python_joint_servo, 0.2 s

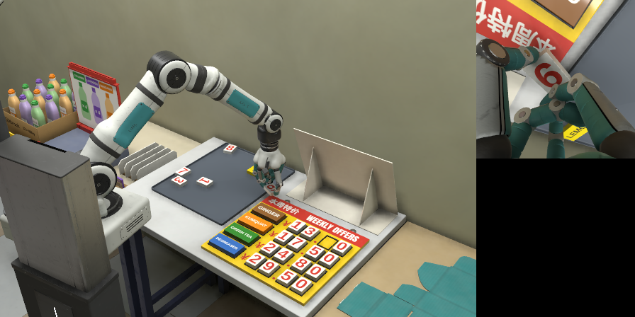R joints 29 41 91 1 47 -86, 577 -281 58, 1 1 -100, 54 84 1, 41, tips 0 -44 146, -14 4 117, 12 17 147, -12 17 147, 20 7 91. Torso joints 666. Base. Camera -870 -1069 1173, 72 45 -52, 51 -86 -4
arm.servo_j([0.502, 0.715, 1.594, 0.011, 0.829, -1.506])
arm.gripper.move(0.041)
arm.move_thumb(0.000, -0.044, 0.146)
arm.move_index(-0.014, 0.004, 0.117)
arm.move_middle(0.012, 0.017, 0.147)
arm.move_ring(-0.012, 0.017, 0.147)
arm.move_little(0.020, 0.007, 0.091)
torso.move(0.666)
base.move(0.000, 0.000, 0.000)

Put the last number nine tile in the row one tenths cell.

arm.servo_j([0.609, 0.737, 1.554, 0.010, 0.847, -1.324])
arm.gripper.move(0.027)
arm.move_thumb(0.000, -0.034, 0.143)
arm.move_index(-0.017, 0.006, 0.113)
arm.move_middle(0.009, 0.010, 0.144)
arm.move_ring(-0.008, 0.010, 0.144)
arm.move_little(0.020, 0.007, 0.093)
